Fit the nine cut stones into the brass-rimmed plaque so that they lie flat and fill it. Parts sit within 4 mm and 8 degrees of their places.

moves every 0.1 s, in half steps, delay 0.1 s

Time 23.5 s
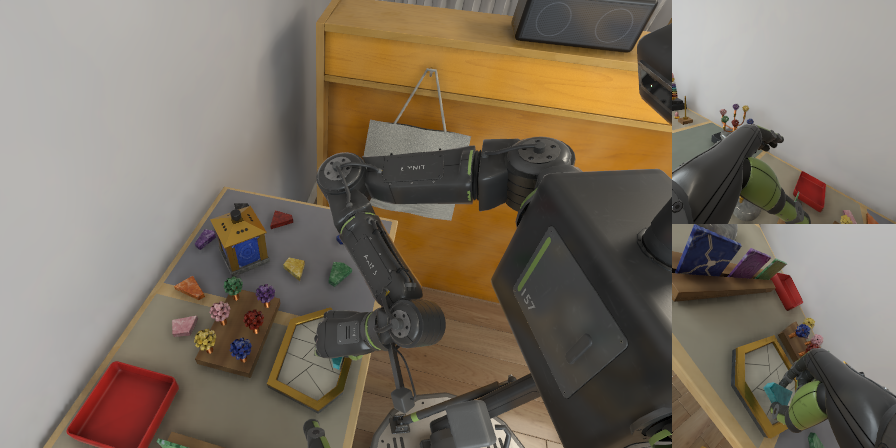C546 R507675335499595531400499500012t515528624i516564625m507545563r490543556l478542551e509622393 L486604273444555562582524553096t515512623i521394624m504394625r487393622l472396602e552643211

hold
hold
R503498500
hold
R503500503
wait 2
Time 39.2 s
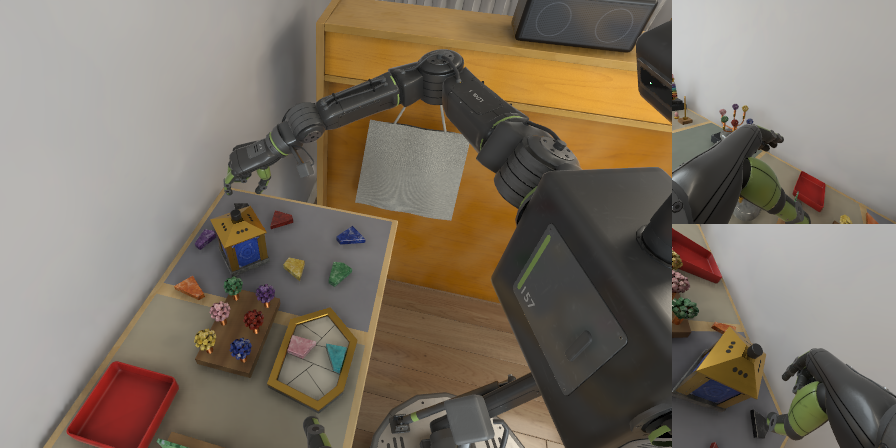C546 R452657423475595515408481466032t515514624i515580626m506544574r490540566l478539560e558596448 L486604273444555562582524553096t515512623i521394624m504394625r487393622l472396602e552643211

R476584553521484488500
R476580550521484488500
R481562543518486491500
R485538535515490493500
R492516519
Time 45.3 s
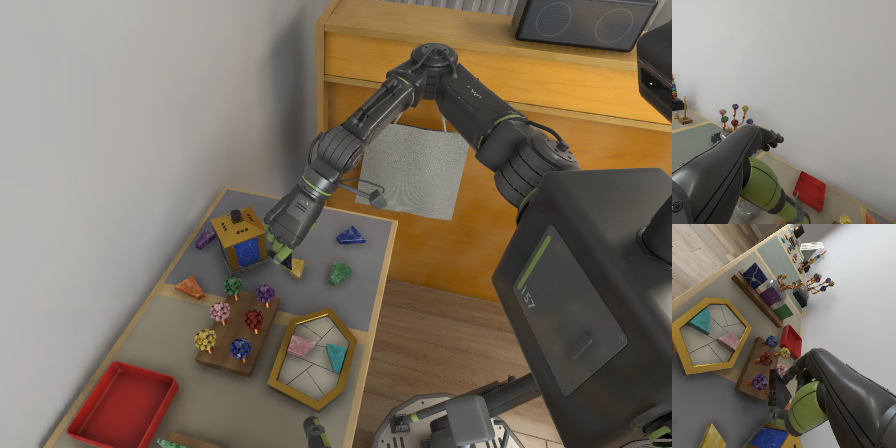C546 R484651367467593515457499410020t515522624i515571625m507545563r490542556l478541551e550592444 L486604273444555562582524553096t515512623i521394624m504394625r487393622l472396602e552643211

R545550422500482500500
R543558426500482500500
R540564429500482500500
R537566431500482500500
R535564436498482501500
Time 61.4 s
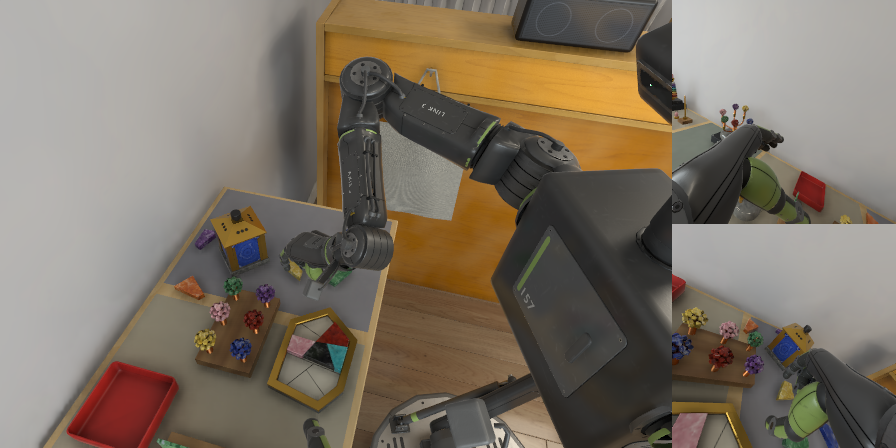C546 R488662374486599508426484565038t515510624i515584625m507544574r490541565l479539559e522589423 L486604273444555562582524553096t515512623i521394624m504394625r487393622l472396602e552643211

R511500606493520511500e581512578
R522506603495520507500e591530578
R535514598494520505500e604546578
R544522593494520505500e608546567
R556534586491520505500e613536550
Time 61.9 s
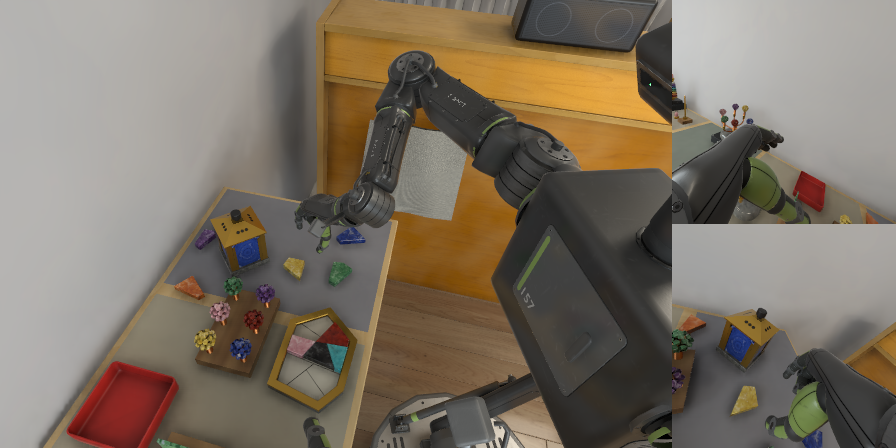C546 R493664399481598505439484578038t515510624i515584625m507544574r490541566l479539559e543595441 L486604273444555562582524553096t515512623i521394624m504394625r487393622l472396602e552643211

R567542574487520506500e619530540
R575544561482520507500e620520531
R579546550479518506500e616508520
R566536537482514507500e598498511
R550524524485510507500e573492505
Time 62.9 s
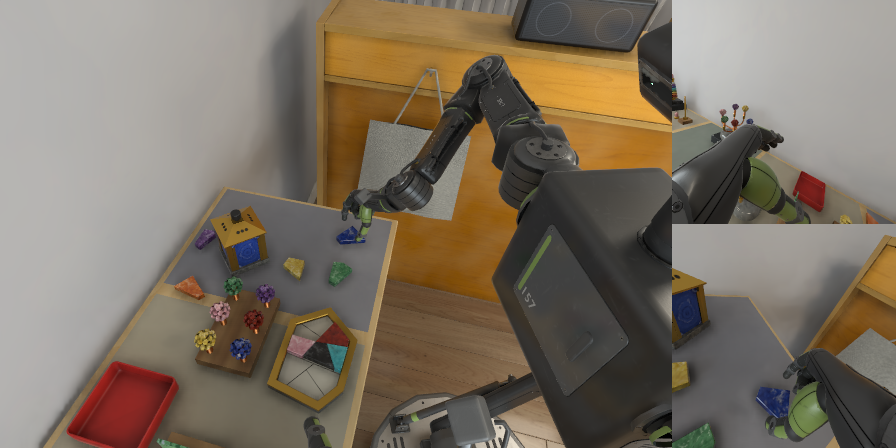C546 R516679418473596489458498591038t515510624i515584625m507544574r490541566l479539559e586601452 L486604273444555562582524553096t515512623i521394624m504394625r487393622l472396602e552643211

hold
hold
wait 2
R500498497
hold
R500498497
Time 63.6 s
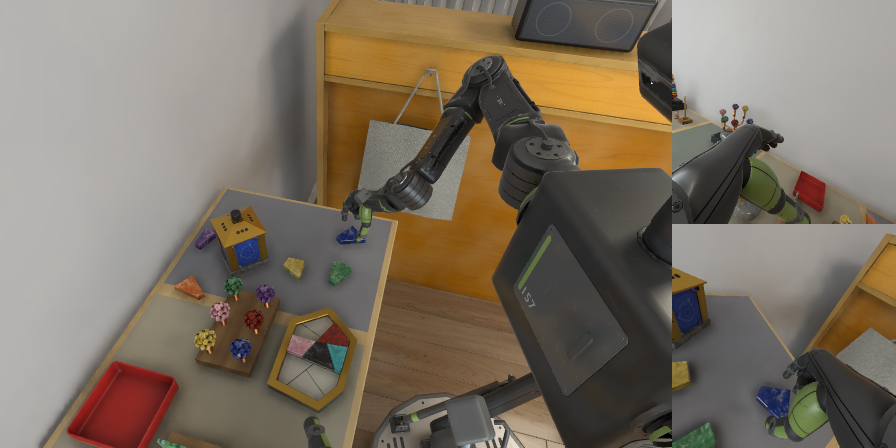C546 R516679418473596489458499591038t515510624i515584625m507544574r490541566l479539559e586601452 L486604273444555562582524553096t515512623i521394624m504394625r487393622l472396602e552643211

hold
hold
R500506497t500504500i500496500
R497514497501498502500
R499524498
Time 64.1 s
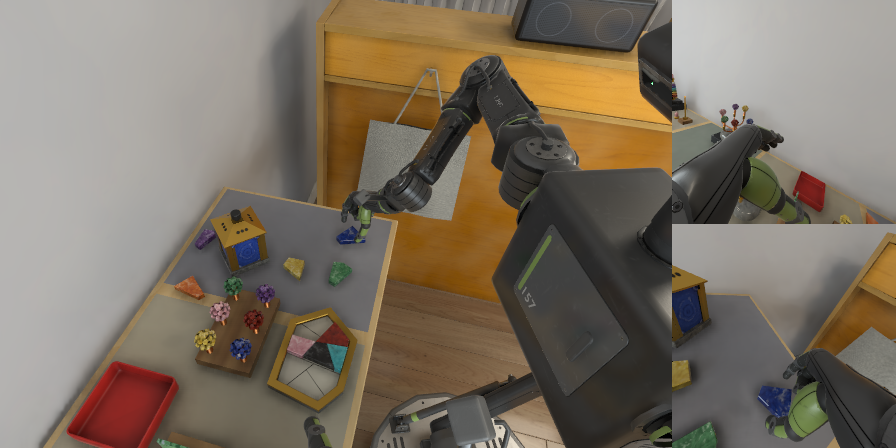C546 R515680418473596489457499590036t515512624i515582625m507544574r490541566l479539559e584601452 L486604273444555562582524553096t515512623i521394624m504394625r487393622l472396602e552643211

R500530497t501504500i501495500
R502526499t500499500i500499500
R502518499t500499500i500501500
Rt500499500
R504504499
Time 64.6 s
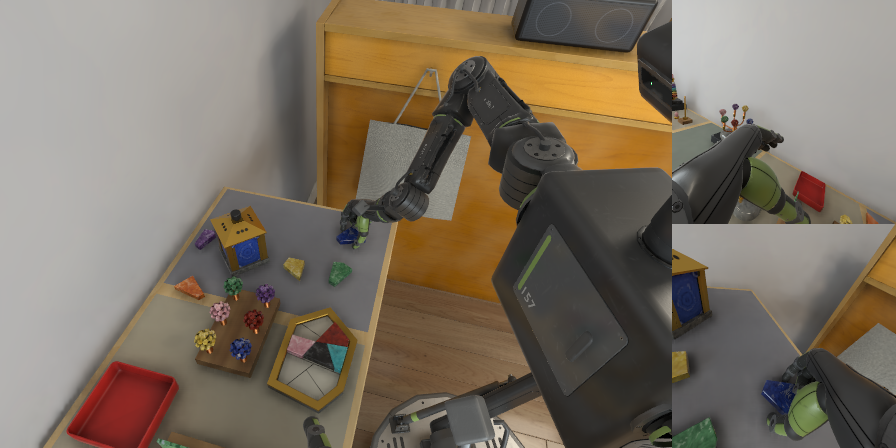C546 R515686418473596489457499590032t515514624i515579625m507544574r490541566l479539559e578601452 L486604273444555562582524553096t515512623i521394624m504394625r487393622l472396602e552643211

R502504499
hold
Rt499498501
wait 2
R500498500500502500500t499504500i500495500
R500492500
R500492500503502500500t499505500i500495500
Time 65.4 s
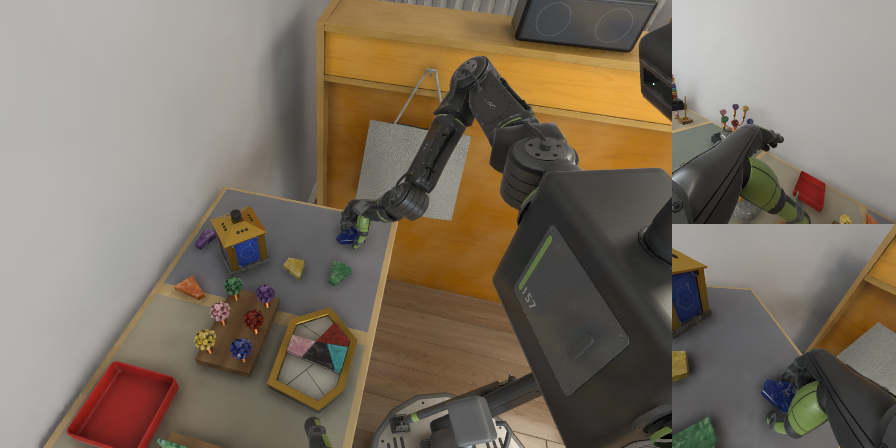C546 R515686418473596488457499590031t516515625i515579625m507544574r490541566l479539559e579601452 L486604273444555562582524553096t515512623i521394624m504394625r487393622l472396602e552643211

R502494499t500505500i500495500
Rt500504500i500495500
Rt500505500i500495500
Rt500505500i500499500
R502496499t500503499i500496499
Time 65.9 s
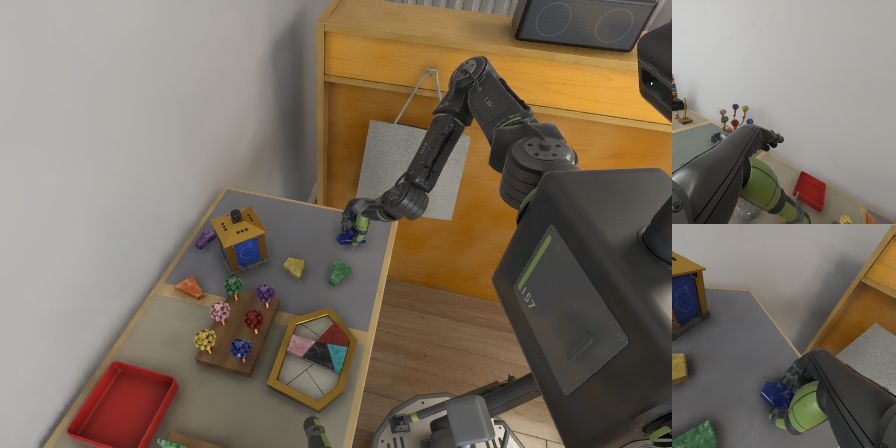C546 R515686418473596489458498591021t515522625i515572626m507544574r490541566l479539559e579601452 L486604273444555562582524553096t515512623i521394624m504394625r487393622l472396602e552643211

R502494499t501507498i501491498m500500498r500500498l500501498
R499488498t501511497i502486497m500500497r500500497l500500497
R493470495t501513497m500500497
R484450493t501513497i501487497m500500497r500500497l501500497
R460434486500496500500t501514497i501487497m500500497r500500497
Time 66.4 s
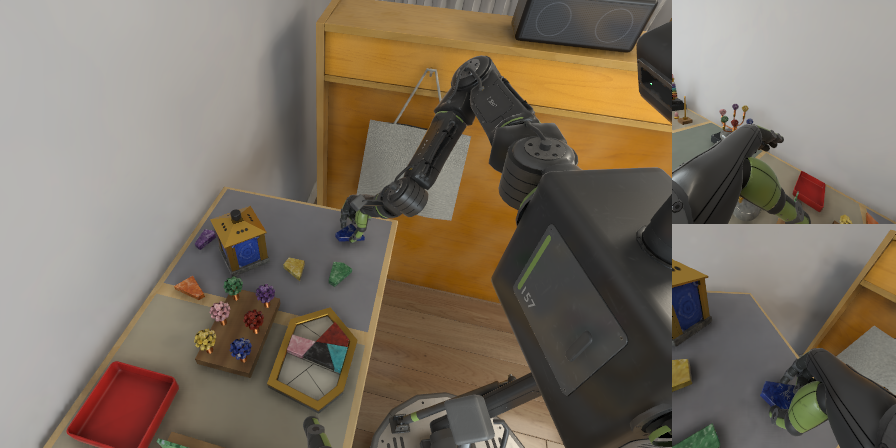C546 R513680417473596489458498591019t515523624i515570625m507544570r490540563l479539556e581601452 L486604273444555562582524553096t515512623i521394624m504394625r487393622l472396602e552643211

R438428478500492500500i501486497m500500497l501501498
R426430469500492500500i502486497m500500497r500500497l500500498
R424432463500492500500m500500497l500500498
R426432457500492500500m500500497r500501497l500500498
R434430453498492501500
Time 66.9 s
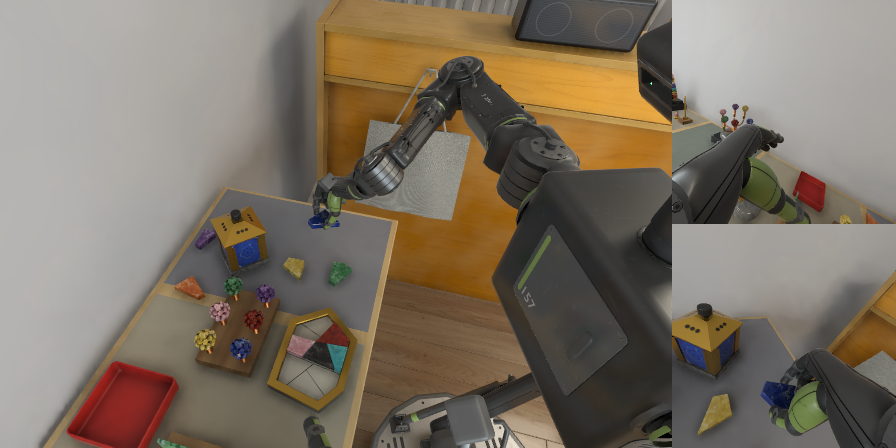C546 R494661409474596487451499587019t515523624i515570625m507544566r490541558l479540553e567600450 L486604273444555562582524553096t515512623i521394624m504394625r487393622l472396602e552643211

R446426446498492501500m500500497l500501499
R457422440501492502500m500501498r499501498l500501499
R470420437501492502500
R483418434500490500500
R498416430500490500500r500501499l500501499
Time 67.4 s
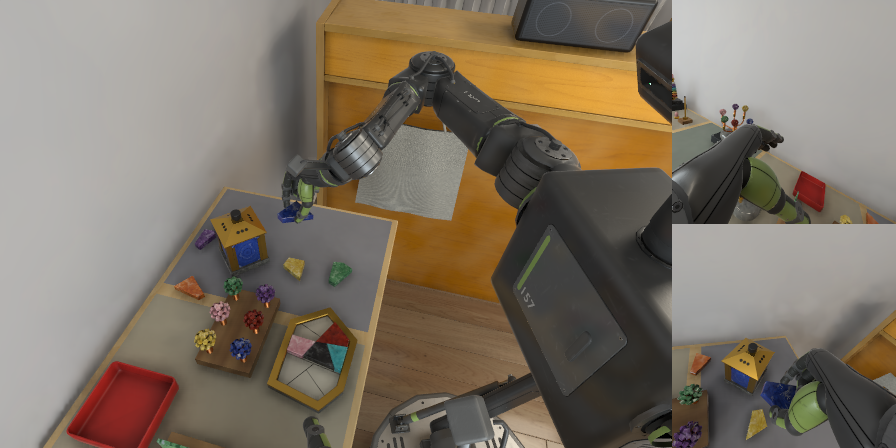C546 R483640393475596485444499583019t515523624i515570625m507545563r490542556l478541551e549595444 L486604273444555562582524553096t515512623i521394624m504394625r487393622l472396602e552643211

R510418430498492501500
R524420434498492501500e459460471
R535422436500492500500e461452467
R547428434500492500500e466442464
R554438433500490500500e475432463
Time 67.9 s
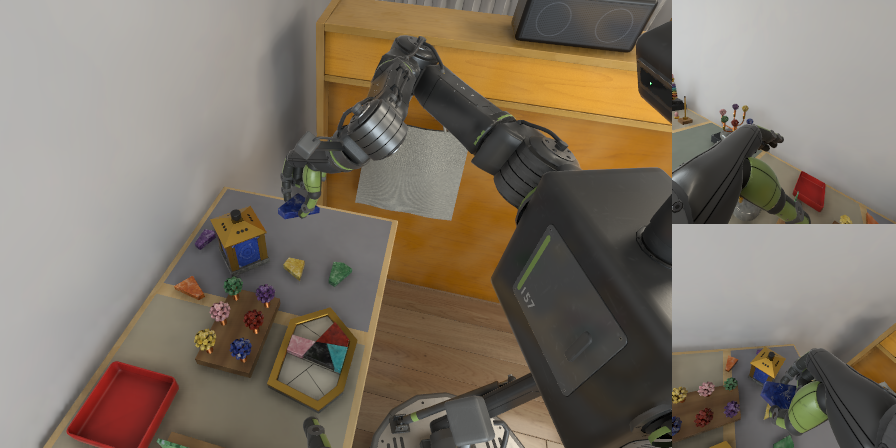C546 R488621376476596483439498579019t515523624i515570625m507545563r490543556l478542551e539586437 L486604273444555562582524553096t515512623i521394624m504394625r487393622l472396602e552643211

R550458444499492498500e488434469
R540478460499496498500e496446475
R522492480
hold
R501498502
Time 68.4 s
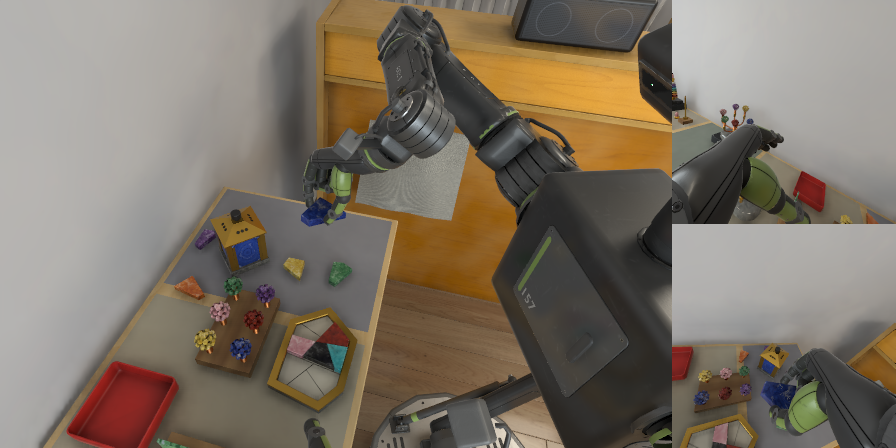C546 R498613365477596482435498576019t515523624i515570625m507545563r490543556l478542551e535571430 L486604273444555562582524553096t515512623i521394624m504394625r487393622l472396602e552643211

hold
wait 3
R504496499
hold
hold
hold
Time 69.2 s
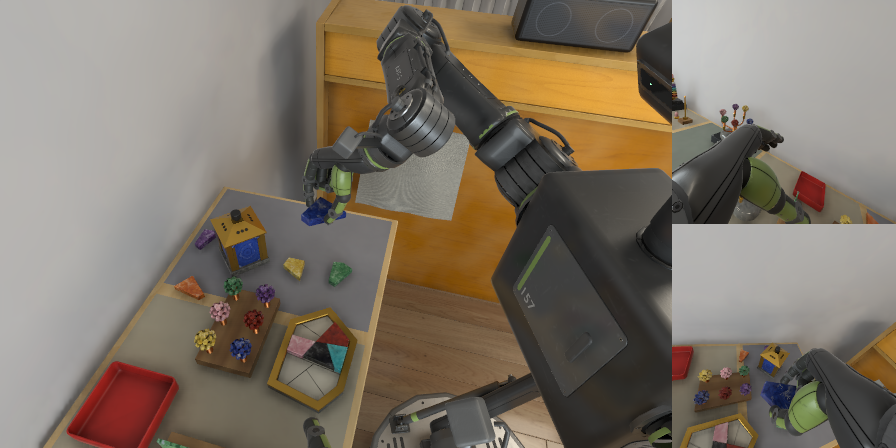C546 R498613365477596482435499576019t515523624i515570625m507545563r490543556l478542551e535571430 L486604273444555562582524553096t515512623i521394624m504394625r487393622l472396602e552643211

B500500504
B501500517
B501500535
B502500550
B502500559
B502500562
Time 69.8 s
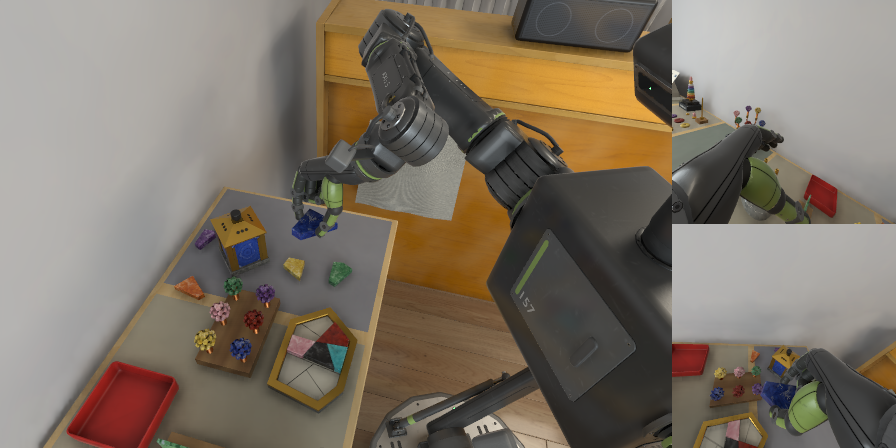C546 R494613356479596480428499570019t515523624i515570625m507545563r490543556l478542551e524571423 L490604263438555556576524560096t515512623i521394624m504394625r487393622l472396602e562643207

B502499559
B502499550
B502500536
B501500519
hold
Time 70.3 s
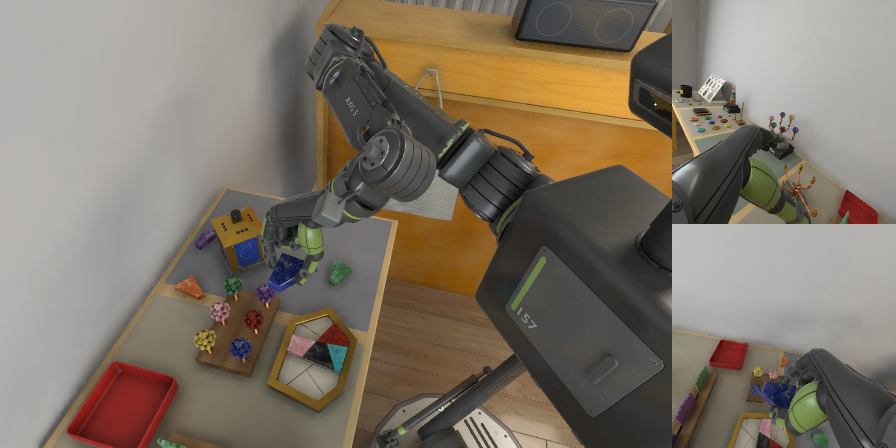C546 R487613333484596476415499553019t515523624i515570625m507545563r490543556l478542551e503571405 L503604241428555542562524575096t515512623i521394624m504394625r487393622l472396602e585643202

hold
hold
hold
hold
hold
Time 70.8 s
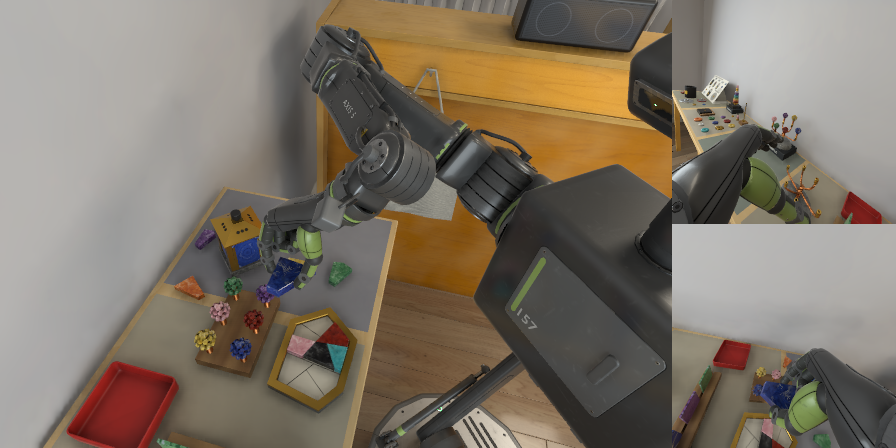C546 R487613333484596476415499553019t515523624i515570625m507545563r490543556l478542551e503571406 L503604241428555542562524575096t515512623i521394624m504394625r487393622l472396602e585643202

B496496506
B488486519
B479475534
B474469543
B474470541
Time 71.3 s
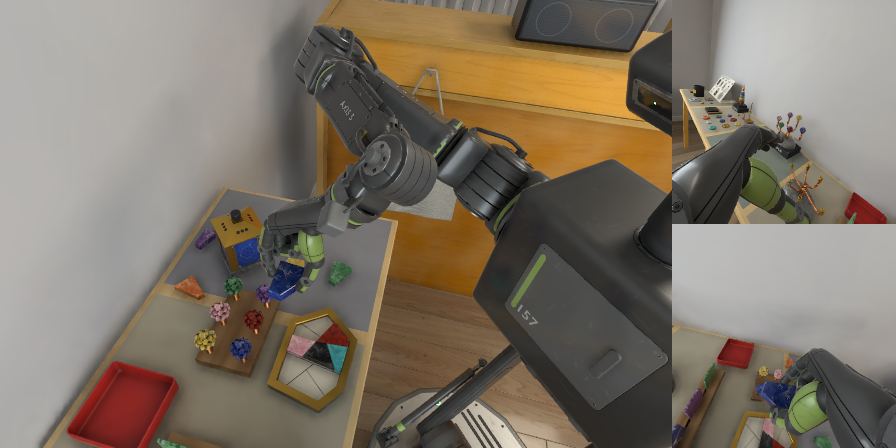C546 R488613332485596476412499548019t515523624i515570625m507545563r490543556l478542551e501571408 L509605241426555538558523578096t515512623i521394624m504394625r487393622l472396602e594643209

B480478530
B491490513
hold
hold
hold
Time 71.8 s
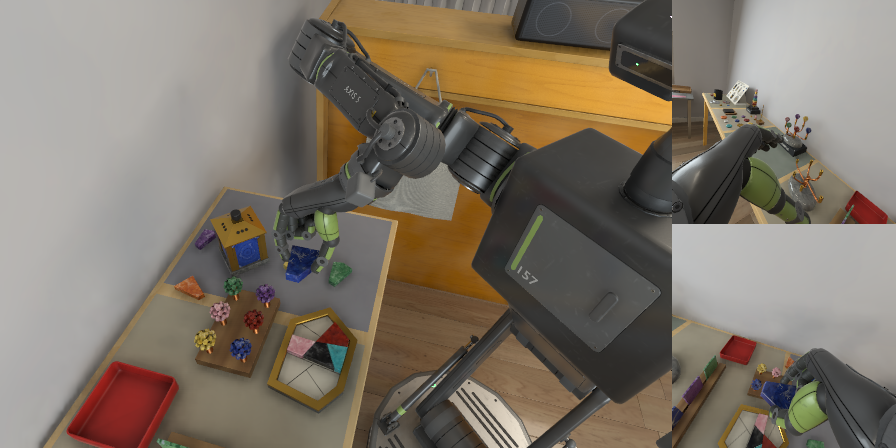C546 R492613338487595473408499540019t515523624i515570625m507545563r490543556l478542551e496571410 L521603250422555531550524583096t515512623i521394624m504394625r487393622l472396602e608643222

hold
hold
hold
hold
hold
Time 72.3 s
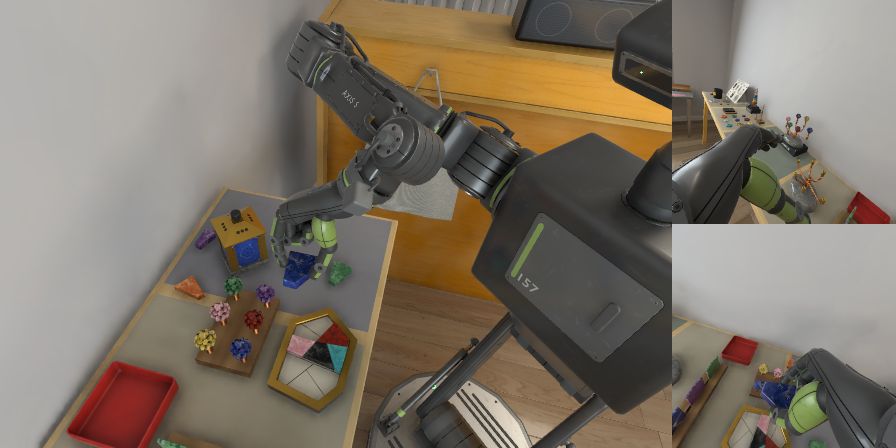C546 R491613337487596473408499540019t515523624i515570625m507545563r490543556l478542551e497571411 L521604249422555531550524583096t515512623i521394624m504394625r487393622l472396602e607643221

hold
R498518494500502500500e499498496
R495540494e497500490
R493564495500504500500e489512483
R493584495500506500500e481526477
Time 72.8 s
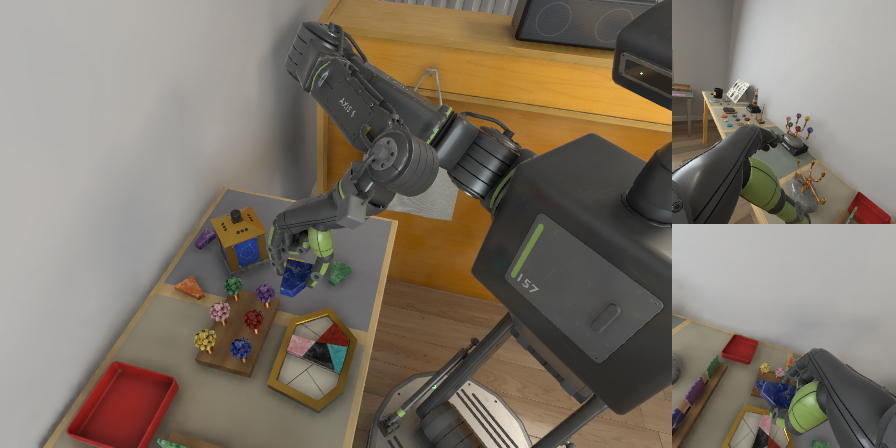C546 R490618335487596474409499541019t515523624i515570625m507545563r490543556l478542551e496571410 L520604248422555531550524583096t515512623i521394624m504394625r487393622l472396602e607643221

R496592495500506500500e477536472
R496592495500506500500e478540469
R497592497500506503500e478542469
R497592497500506503500e478550469
R499592496500506500500t502514497e479560471
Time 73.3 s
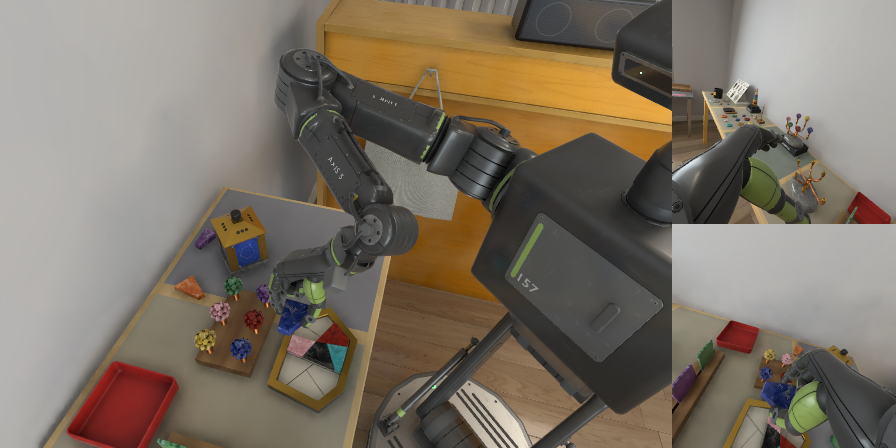C546 R488646334485596475412498547019t515523624i515570625m507545563r490543556l478542551e489584400 L520604248423555531550524583096t515512623i521394624m504394625r487393622l472396602e607643221

R497592497500506500500e483560473
R496592495500506500500e486554473
R496588495500506500500e491550466
R497570497
R499548498500502500500
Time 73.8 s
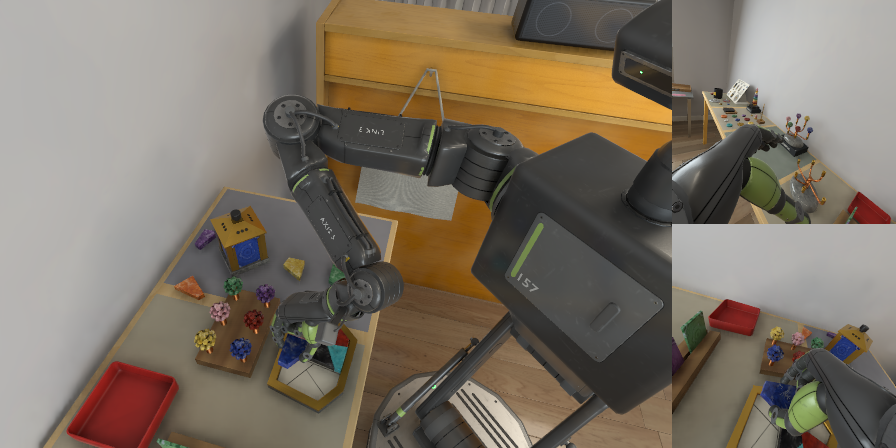C546 R487671332484596476414499551019t516523624i515570625m507545563r490543556l478542551e486598392 L520604248422555531550524583096t515512623i521394624m504394625r487393622l472396602e607643221

R500524500500502500500e501526494
hold
hold
R501496502
hold
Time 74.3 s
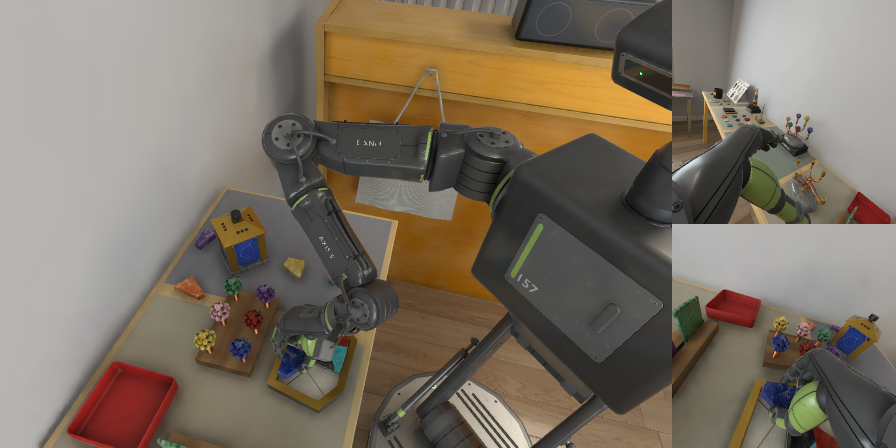C546 R486676332484596476415499552019t516523624i515570625m507545563r490543556l478542551e486602392 L520604248422555531550524583096t515512623i521394624m504394625r487393622l472396602e607643221

hold
hold
hold
R500498503
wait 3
R499498498498496501500
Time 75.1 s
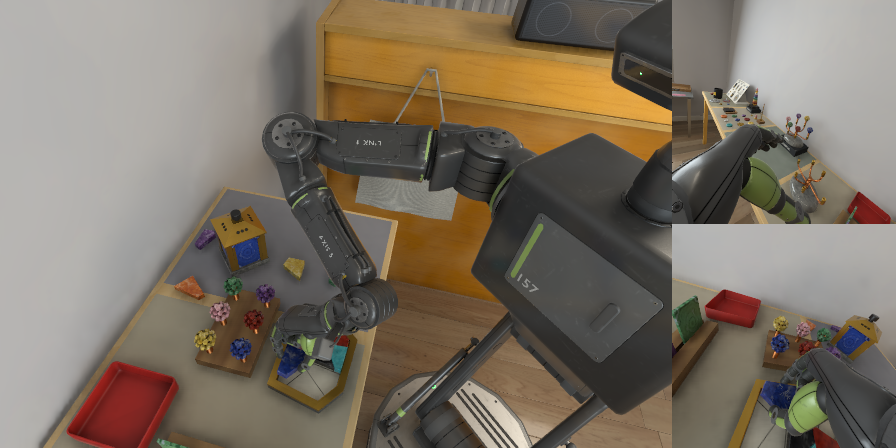C546 R486676332484596476415499552019t516523624i515570625m507545563r490543556l478542551e486602392 L520604248422555531550524583096t515512623i521394624m504394625r487393622l472396602e607643221

R496500498498492501500e503508516
R498508501e504522515
R501516502e502524506
R507514502
R510508502
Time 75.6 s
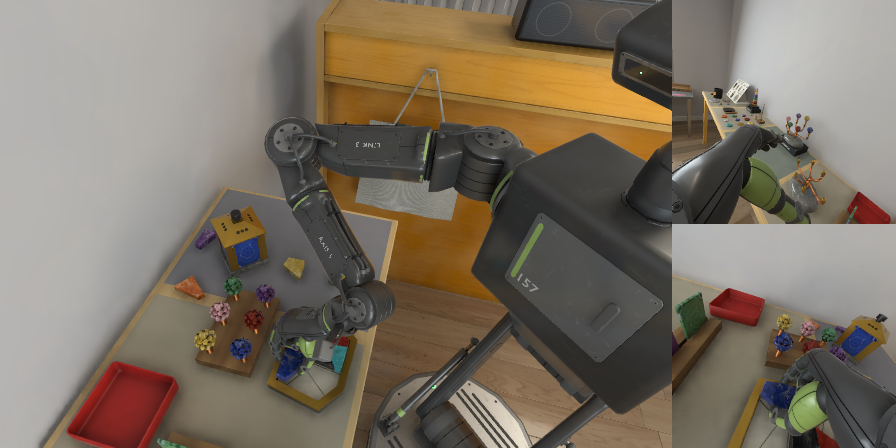C546 R486679332484596475413499549019t516523624i515570625m507545563r490543556l478542551e486606394 L520604248422555531550524583096t515512623i521394624m504394625r487393622l472396602e607643221

R505508503
R498510504e503516510
hold
R500500503
hold
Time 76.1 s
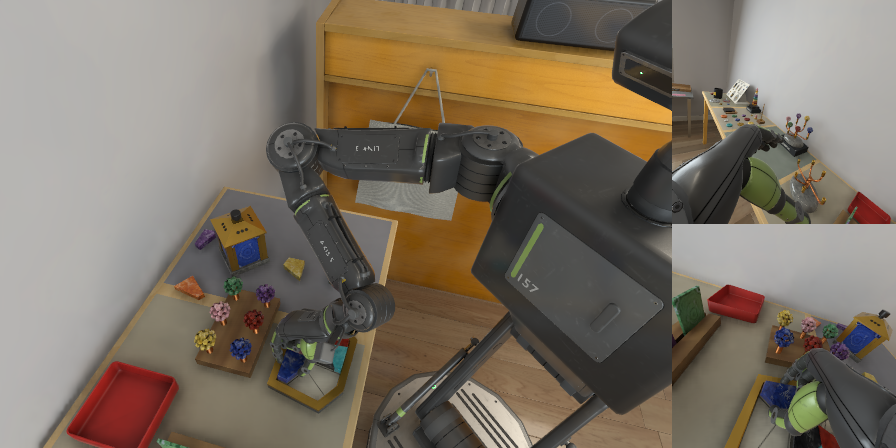C546 R486681332484595475413499549019t516523624i515570625m507545563r490543556l478542551e487608395 L520604248422555531550524583096t515512623i521394624m504394625r487393622l472396602e607643221

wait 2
Rt500507499i501493499
R502496499t501500500i500499500
Rt500498500i500502500
R500494500t500496500i500504500
R501488502t499494500i500507500m500499503r500499502l500499501
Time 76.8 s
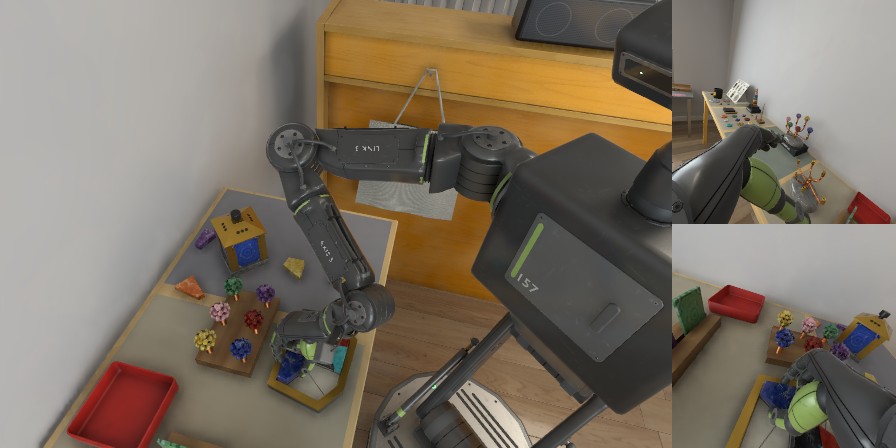C546 R486681332484595475413499549022t516521624i515571626m507545563r490543556l478542551e487608395 L520604248422555531550524583096t515512623i521394624m504394625r487393622l472396602e607643221

R501480502m500499507r500498506l501498505
R501462502500498500500m500498507r500499504l500499504
R500442503501496502500m500499507r500499503l501498504
R492420509507492505500r500499505l500499504e502454519
R483404514509486508500m499501503l501499504e508440529
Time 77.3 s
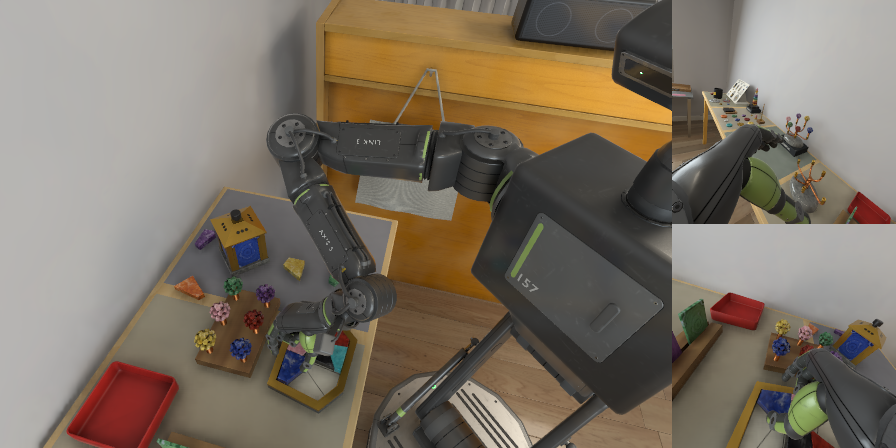C546 R485671333484596475412497547030t515515624i515578626m507543572r490541561l478539555e487601399 L520604248422555531550524583096t515512623i521394624m504394625r487393622l472396602e607643221

R470402524513482510500r500500504l500501503e516442549
R458410534516478510500m500500501l501500502e526450567
R444426545517476512500m500500501r500500501l500500501
R433440554517474515500
R430462559520474515500
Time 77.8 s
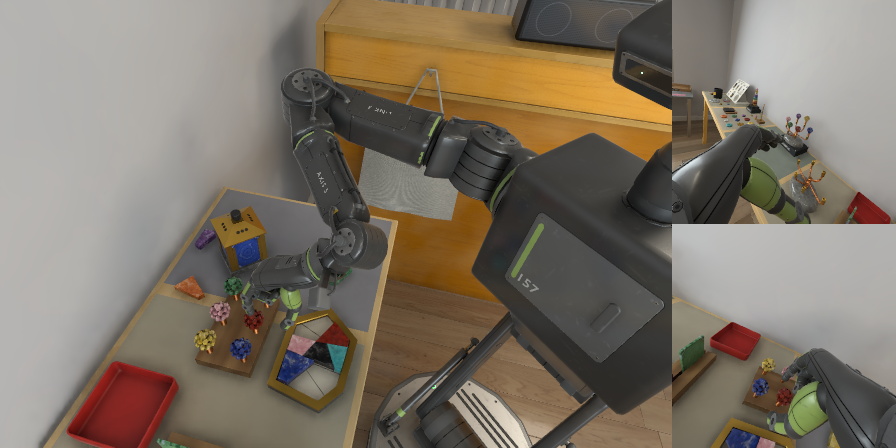C546 R475649340479596484406485530030t515515624i515578626m506543574r490540566l479539559e493590413 L520604248422555531550524583096t515512623i521394624m504394625r487393622l472396602e607643221

R428474561520472515500
R427486559518470513500
R428496558517468512500
R431506558519468511500
R434514556518468509500
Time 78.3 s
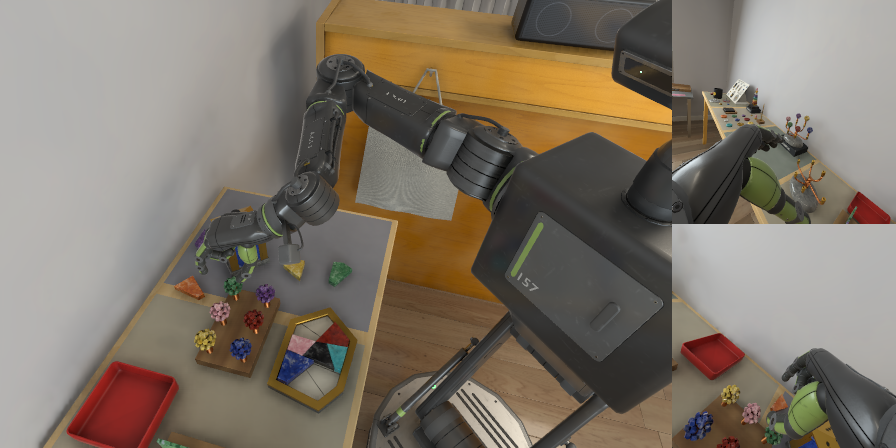C546 R452643358470595494405470496030t515515624i515578626m506544574r490540566l478539560e510596438 L520604248423555531551524583096t515512623i521394624m504394625r487393622l472396602e607643221

R438524550515468506500
R442534546515466503500
R449544541516466500500
R456552535516466497500
R464558526516466495500
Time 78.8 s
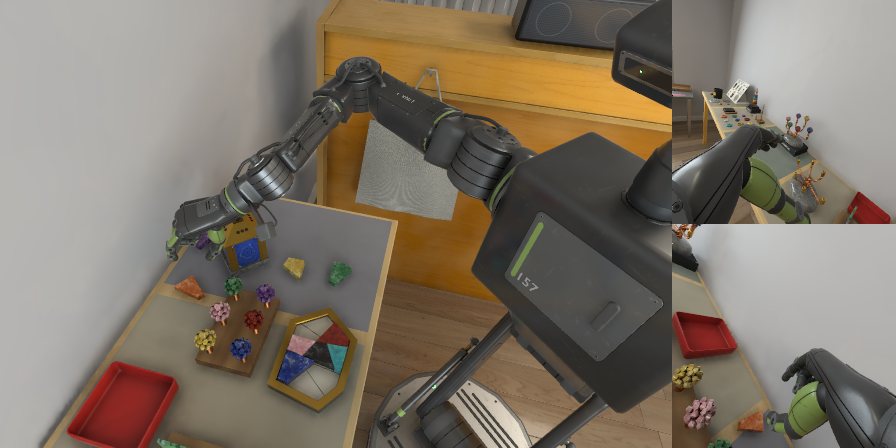C546 R437651370468595498411470466030t515515624i515578626m506544574r490540566l478539560e516599443 L520604248423555531550524583096t515512623i521394624m504394625r487393622l472396602e607643221

R472560520515466493500
R481560515515468490500
R486558511517470489500
R488556507518470488500
R491552505518472488500
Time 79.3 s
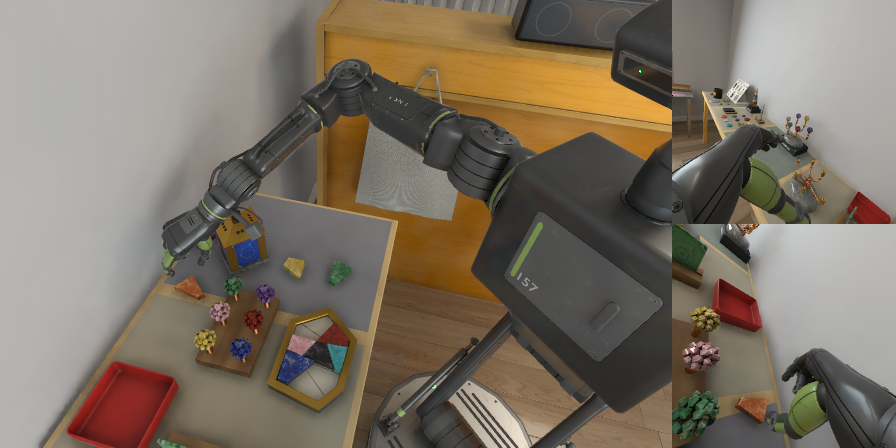C546 R429669376476597504424484436030t515515624i515578626m506544574r490540566l478539560e511599438 L520604248423555531550524583096t515512623i521394624m504394625r487393622l472396602e607643221

R497540500517478489500
R500526497512484493500
R502512499507492497500
hold
hold
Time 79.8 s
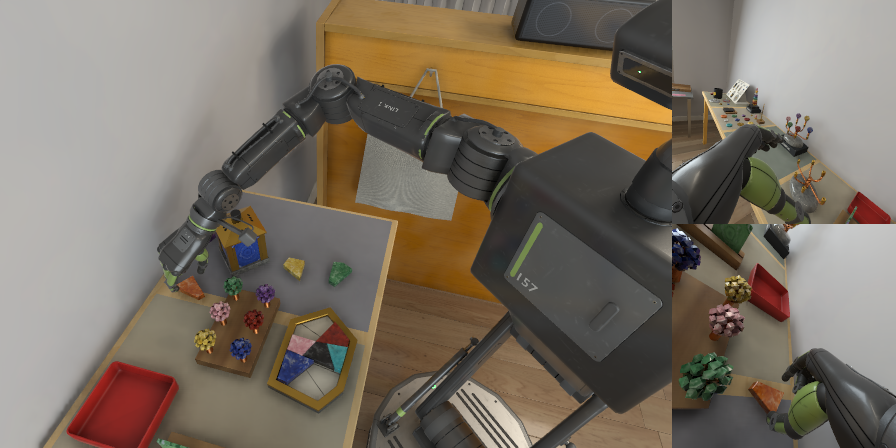C546 R427679377483598512436499423030t515515624i515578626m506544574r490540566l478539560e504599431 L520604248423555531550524583096t515512623i521394624m504394625r487393622l472396602e607643221

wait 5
R504496499
hold
hold
R507506497t500501500i500499500
R510516497500498500500t500506499i500494499m500500499r500500499l501500499
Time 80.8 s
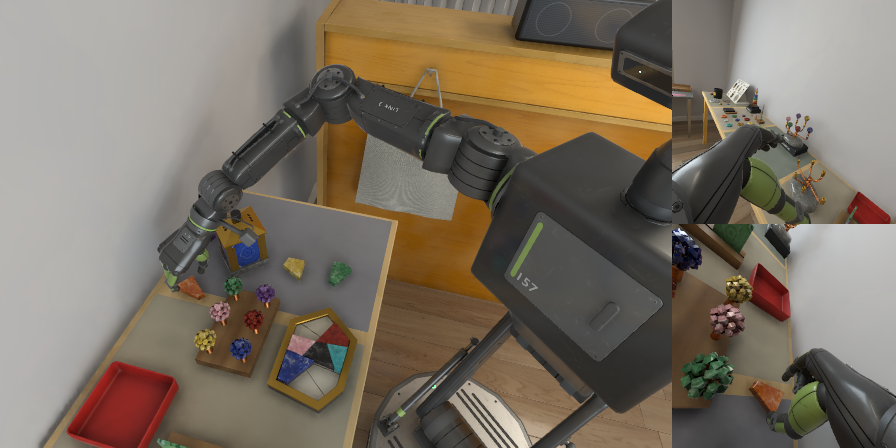C546 R428679377483598513436499423030t515515624i515578626m506544574r490540566l478539560e504599432 L520604248423555531550524583096t515512623i521394624m504394625r487393622l472396602e607643221

R509524498t500501500i500499500m501500500r500500501l501500500
R504528499t500506499i500495499m500500499r500500499
R503526500t500499500i500501500m500500501r500500501
R503518500
R503506500
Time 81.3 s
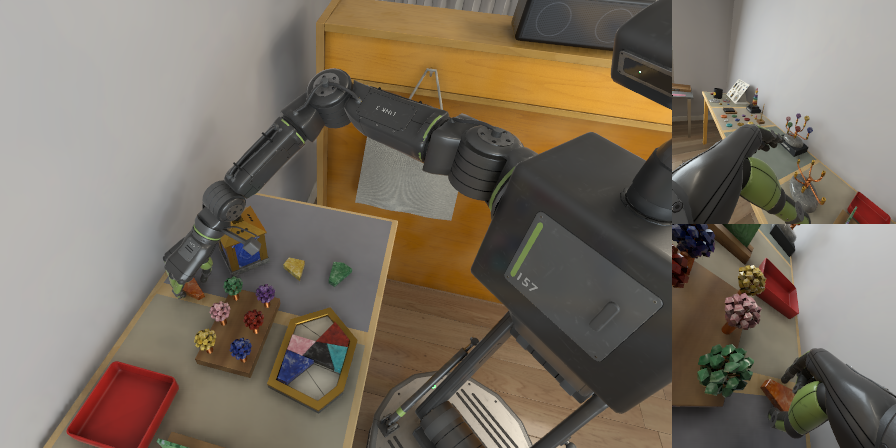C546 R429686377483598513437499422024t515519624i515574625m506544574r490540566l479539559e503601430 L520604248423555531550524583096t515512623i521394624m504394625r487393622l472396602e607643221

hold
R503500500
Rt500499501
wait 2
R501494502t500505500i500496500 L503498500
R500490500500498500500
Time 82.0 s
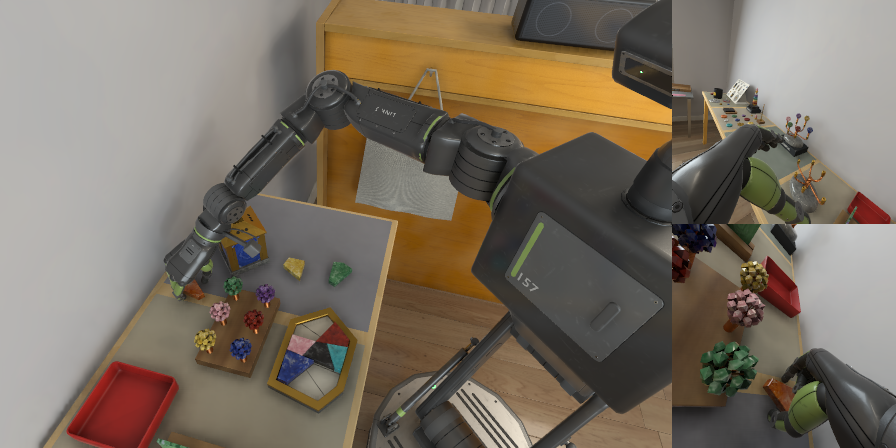C546 R429686377483598513437499422026t515518625i515575625m506544575r490540566l479539560e503601429 L520604248422555531550524583096t515512623i521394624m504394625r487393622l472396602e607643221

R499490498t500505500
Rt500505500i500497500
Rt500504500i500497500
Rt500505500i500497500
Rt500505500i500497500
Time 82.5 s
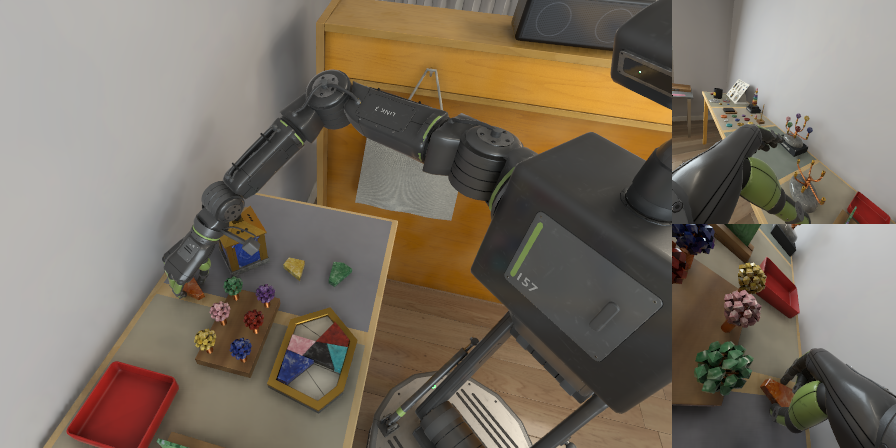C546 R428686377483598512438499422016t515526625i516570625m506544575r490540566l479539560e503600430 L520604248422555531550524583096t515512623i521394624m504394625r487393622l472396602e607643221

R503496500t500502500i500496500
R503494500t500503499i500497500m500500499r500500499
R503488500t500507498i500493499m500500497r500501498l500501498
R504466499t501513496i501489497r500500497l500500497
R506444495i501488497m500500497r500500497
R514420489t501514496i502486496m500500497r500500497l501500497
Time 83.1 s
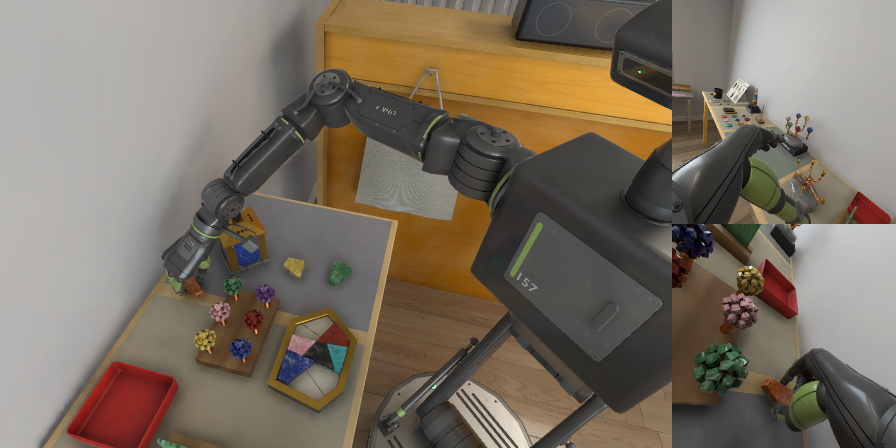C546 R428683377483598512438499422012t515528624i515569625m506544572r490540564l479539558e504600431 L520604248423555531551524583096t515512623i521394624m504394625r487393622l472396602e607643221

R523406481i502486496m500500497r500500497
R539408469m500500497r500500497l501501498
R553422457m500500497r500500497l500500498
R564438449t501514496m500500497l500500498
R573454441m500500497r500501497l500500498
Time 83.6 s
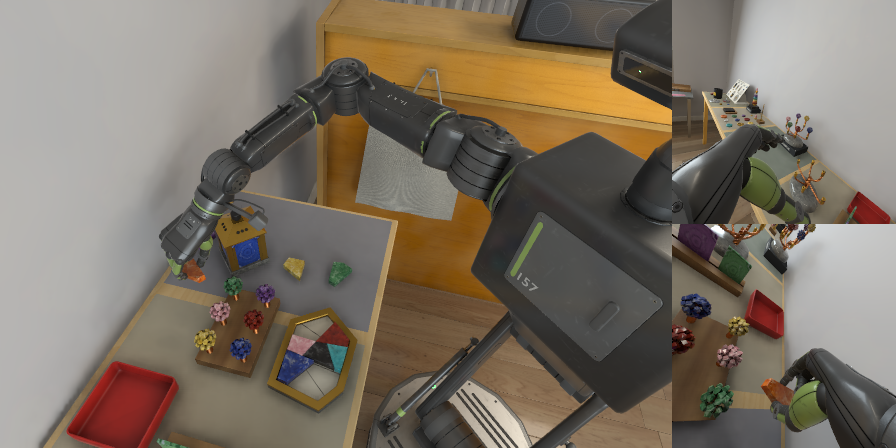C546 R438659369483598512438499422012t515529624i516568625m506544567r490540560l479540554e510597438 L520604248422555531550524583096t515512623i521394624m504394625r487393622l472396602e607643221

R578468437
R581476435m500501497l500501499
R583484433499502498500
R583492433r499501499l500501499e477486475
R583500431e469480468
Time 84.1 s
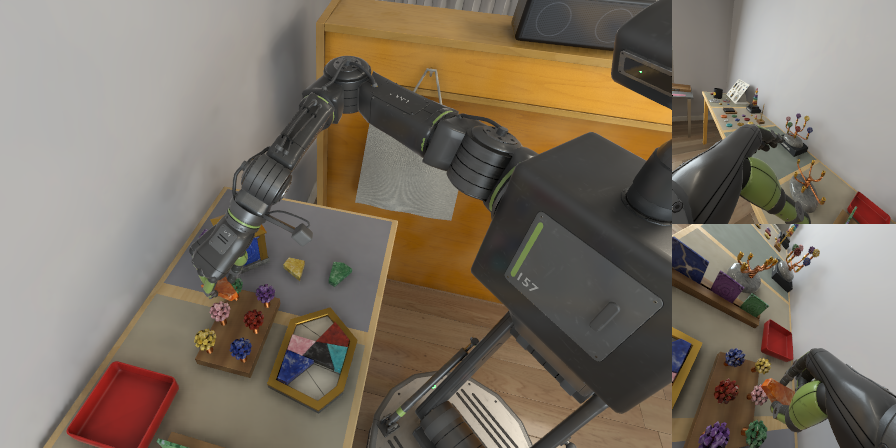C546 R457652353483598513437499422012t515529624i516568625m506545563r491541557l479540552e509596437 L520604248423555531550524583096t515512623i521394624m504394625r487393622l472396602e607643221

R581504432
R583510433500500500500r500501499l500501499
R581518435
R576532438
R572544442
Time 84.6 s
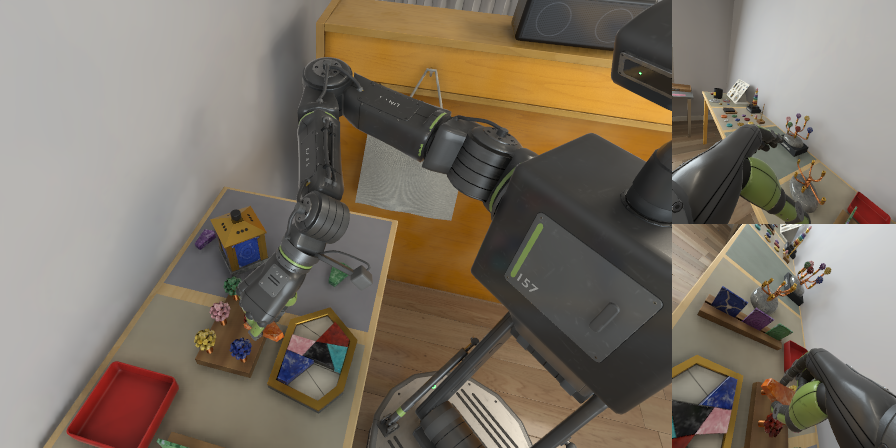C546 R479655335483598513437499422012t515529624i516568625m506545563r490542556l478542551e499592424 L520604248422555531550524583096t515512623i521394624m504394625r487393622l472396602e607643221

R562562453
R548576464e467534427
R531570478
R515550490
R507528499
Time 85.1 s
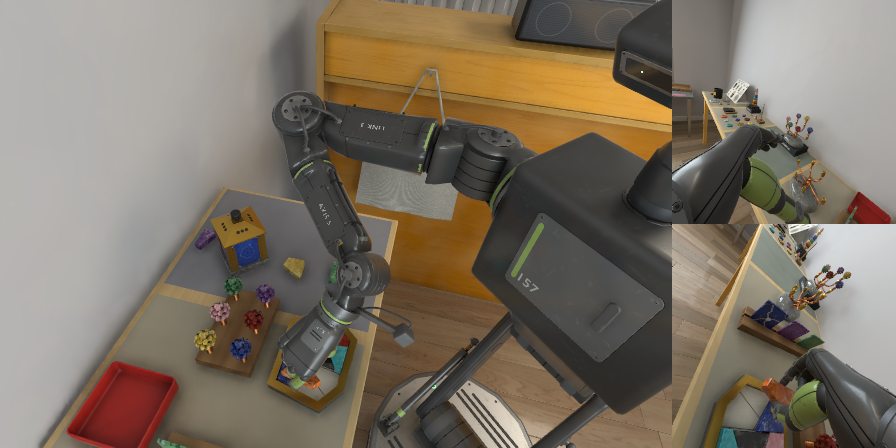C546 R494672323483598513437499422012t515529624i516568625m506545563r490542556l478542551e489600404 L520604248422555531550524583096t515512623i521394624m504394625r487393622l472396602e607643221

hold
hold
hold
hold
hold
hold
